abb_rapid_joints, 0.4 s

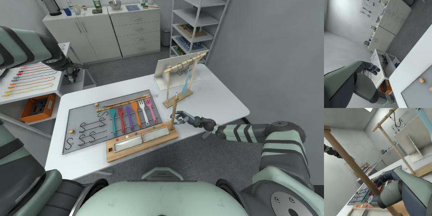R joints 76 50 46 99 -45 -29 -19, 421 -67 160, -36 93 0, 93 36 1, 33, tips 13 16 105, 20 62 105, 5 63 105, -8 33 55. L joints 153 18 -3 95 34 -5 -13, 563 451 352, 2 31 -95, -87 -47 -17, 65, tips 13 0 105, 20 -78 106, 6 -79 106, -8 -34 55. Torso joints 726. Base. Head 0 55. Camera 127 0 698, 57 0 -82, 0 -100 0
T_ROB_R: MoveAbsJ [75.7,50.1,46.5,98.9,-44.7,-28.7,-18.8], vmax, fine, tool0;
T_ROB_R: g_MoveTo 33.5;
T_ROB_R: Set_thumb [12.6,16.4,104.8];
T_ROB_R: Set_index [20.3,62.3,105.1];
T_ROB_R: Set_middle [5.4,62.6,105.3];
T_ROB_R: Set_ring [-8.0,33.4,55.2];
T_ROB_L: MoveAbsJ [153.4,18.1,-3.4,95.1,34.4,-5.2,-12.8], vmax, fine, tool0;
T_ROB_L: g_MoveTo 65.4;
T_ROB_L: Set_thumb [12.5,-0.4,104.5];
T_ROB_L: Set_index [20.2,-78.0,105.6];
T_ROB_L: Set_middle [5.5,-78.7,105.6];
T_ROB_L: Set_ring [-8.4,-33.8,55.1];
Set_torso [725.6];
Set_base [0.0,0.0,0.0];
Set_head [0.1,55.0];

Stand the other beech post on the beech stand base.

T_ROB_R: MoveAbsJ [75.8,50.9,46.5,97.5,-45.1,-30.5,-17.6], vmax, fine, tool0;
T_ROB_R: g_MoveTo 33.6;
T_ROB_R: Set_thumb [12.7,16.2,104.8];
T_ROB_R: Set_index [20.3,62.3,105.0];
T_ROB_R: Set_middle [5.4,62.9,105.2];
T_ROB_R: Set_ring [-8.1,33.4,55.3];
T_ROB_L: g_MoveTo 65.2;
T_ROB_L: Set_thumb [12.4,-0.5,104.5];
T_ROB_L: Set_index [20.2,-77.8,105.7];
T_ROB_L: Set_middle [5.5,-78.8,105.5];
T_ROB_L: Set_ring [-8.3,-33.8,55.2];
Set_base [0.1,0.3,0.0];
